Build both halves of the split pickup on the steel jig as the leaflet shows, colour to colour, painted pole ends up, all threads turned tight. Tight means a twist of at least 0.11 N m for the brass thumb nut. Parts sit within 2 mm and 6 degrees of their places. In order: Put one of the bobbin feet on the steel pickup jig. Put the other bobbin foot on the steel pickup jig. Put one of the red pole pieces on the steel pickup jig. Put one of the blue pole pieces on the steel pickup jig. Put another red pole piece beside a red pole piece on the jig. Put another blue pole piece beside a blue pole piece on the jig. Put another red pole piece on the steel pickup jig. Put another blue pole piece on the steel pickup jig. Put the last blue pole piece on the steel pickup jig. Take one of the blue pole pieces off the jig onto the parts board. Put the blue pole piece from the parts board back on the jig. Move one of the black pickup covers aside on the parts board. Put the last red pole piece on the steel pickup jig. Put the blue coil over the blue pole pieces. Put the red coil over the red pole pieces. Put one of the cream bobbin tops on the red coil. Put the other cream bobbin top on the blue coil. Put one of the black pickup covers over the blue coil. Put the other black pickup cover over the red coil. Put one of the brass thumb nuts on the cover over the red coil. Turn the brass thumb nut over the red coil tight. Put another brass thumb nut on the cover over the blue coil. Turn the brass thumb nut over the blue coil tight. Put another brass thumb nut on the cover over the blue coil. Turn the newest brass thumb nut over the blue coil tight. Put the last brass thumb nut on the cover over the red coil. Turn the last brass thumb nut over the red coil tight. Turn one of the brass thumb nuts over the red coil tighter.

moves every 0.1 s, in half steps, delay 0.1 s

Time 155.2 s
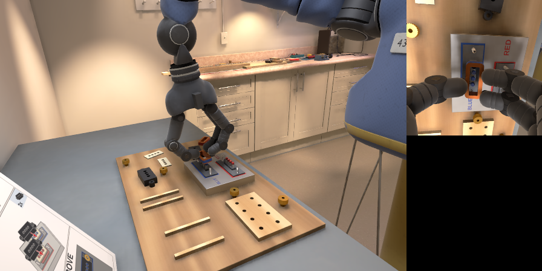C522 R497567384514599502590486541015t500480659i515518660m485518660e485445484

R502498498
hold
hold
R502502498
R500506498
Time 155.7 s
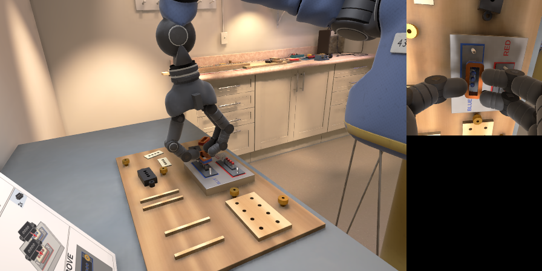C522 R497567384515599503590486541015t500480659i515518660m485518660e484445483

R500508500
R500508500
R500508500
R500508500
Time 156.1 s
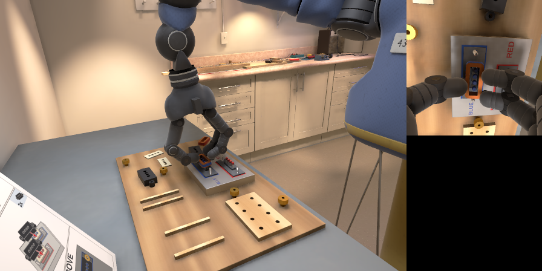C522 R497570384515599503590485541015t500480659i515518660m485518660e484446483

R502506500
R504502498
R506500496
R508498496500500502500
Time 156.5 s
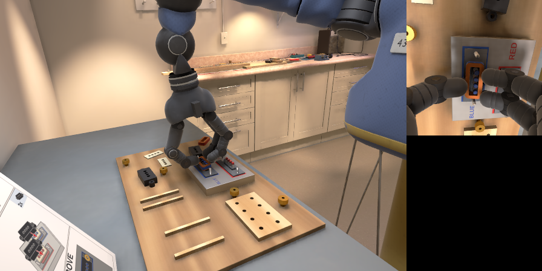C522 R497571384515599503590486541015t500480659i515518660m485518660e483448483

R508500498498500508500
R506500498497500512500e504494506
R506500498498500510500
R504500498500500508500
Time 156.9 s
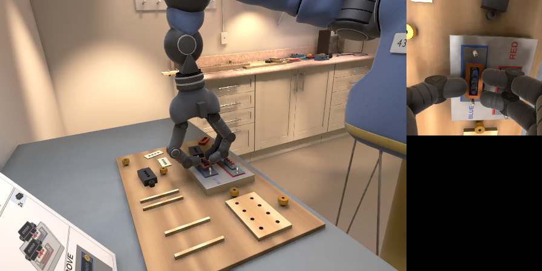C522 R497572384509600502591491541015t500480659i515518660m485518660e484447483

R502500500500500506500
R500500500
hold
hold
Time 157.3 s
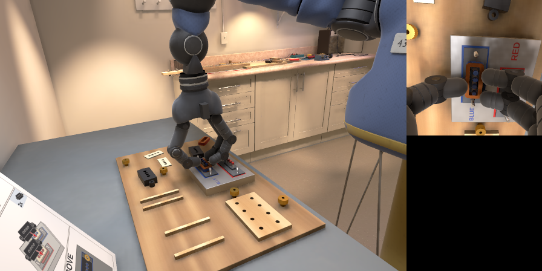C522 R497572384506600501591494542015t500480659i515518660m485518660e484446483

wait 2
Rt500503498i500498499m500498499
Rt500501500i500499500m500499500
Rt500499500i500501500m500501500
Rt500497500i500503500m500503500
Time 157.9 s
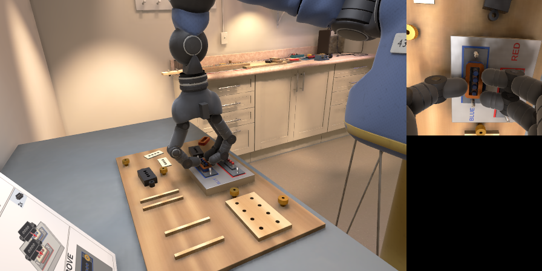C522 R497572384506600501591494541015t500480659i515518660m485518660e484446483

hold
Ri500503500
hold
hold
hold
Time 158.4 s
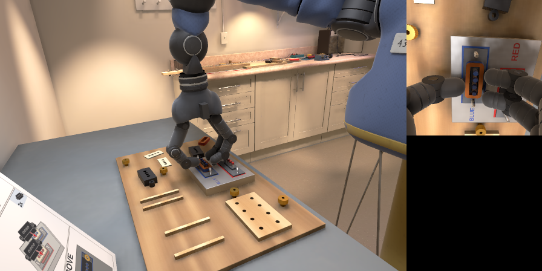C522 R497572384506600501591494541021t500477659i515522660m485521660e484446483

R504492498
R504486498
R502482498
R502480508500504502500t500499500m500501500
R501478524500512502500
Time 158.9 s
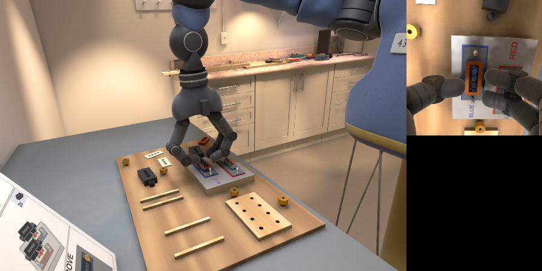C522 R497570384506600501591494541021t500477659i515522660m485521660e484445483

R502480548500520502500
R503486576500532502500e532512592
R500492600500542502500e545520612
R499496614500548502500e558526629
